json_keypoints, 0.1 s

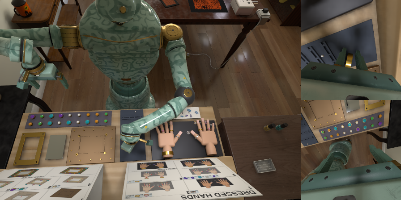R 368 -294 1045, 0 0 -100, 0 -100 0, 110. L 574 40 803, 0 0 -100, 86 -52 0, 28. Base. Camera 784 75 1682, -47 7 -88, 5 100 5
{"right": {"points": [367.9, -294.5, 1164.8, 367.7, -229.2, 1044.9, 367.6, -359.2, 1044.6]}, "left": {"points": [574.2, 40.2, 923.5, 595.0, 27.6, 803.5, 553.5, 52.6, 803.4]}, "base": [0.0, 0.0, 0.000]}

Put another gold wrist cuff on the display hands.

{"right": {"points": [367.9, -294.3, 1164.7, 367.6, -229.1, 1044.9, 367.6, -359.1, 1044.6]}, "left": {"points": [574.7, 40.0, 923.8, 593.0, 28.9, 803.8, 556.6, 50.8, 803.8]}, "base": [0.0, -0.1, 0.000]}
